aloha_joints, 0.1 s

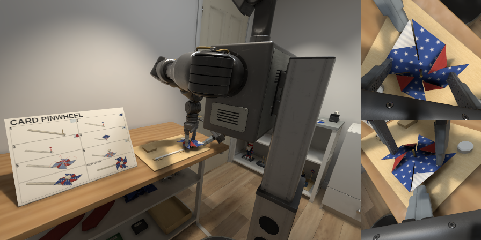R joints 22 61 -89 134 19 -32 -147, 331 -167 38, 54 62 -57, 75 -66 0, 0. L joints 93 -21 -119 88 -60 3 -145, 389 -102 54, 0 0 -100, -26 96 0, 100. Torso joints 786. Base. Camera -168 638 458, 63 -72 -29, -74 -67 5
[1.618, -0.360, -2.076, 1.543, -1.055, 0.059, -2.539, 0.91, 0.383, 1.069, -1.559, 2.341, 0.331, -0.550, -2.563, 0.00, 0.786, 0.000, 0.000, 0.000]

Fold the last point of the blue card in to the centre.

[1.615, -0.360, -2.081, 1.539, -1.052, 0.059, -2.546, 0.91, 0.425, 1.065, -1.547, 2.378, 0.287, -0.605, -2.522, 0.00, 0.786, 0.000, 0.000, 0.000]
